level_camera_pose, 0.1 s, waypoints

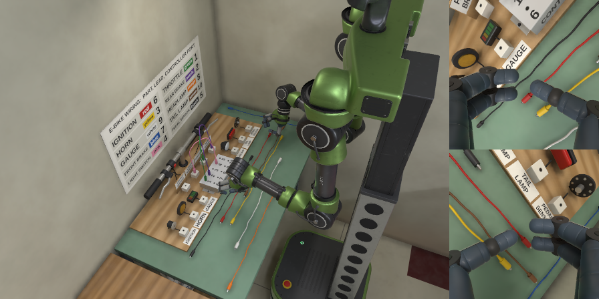R 127 1289 1378, -51 83 21, -43 -46 77, 13, tips 0 -16 129, 12 14 131, -12 15 130. L -79 1285 991, -52 82 24, 85 49 19, 12, tips 0 15 130, 12 -14 131, -12 -14 131. Base. Camera 1390, -5 72 70, 100 7 0
R532822595449583521457454577013t500500500i500500500m500500500 L480821498448582524585549519012t500500500i500500500m500500500 B500500500

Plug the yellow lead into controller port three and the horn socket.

R541829600462589525437455563013i500501500 L482828488455588514588546492013t500501500i500499499m500500499
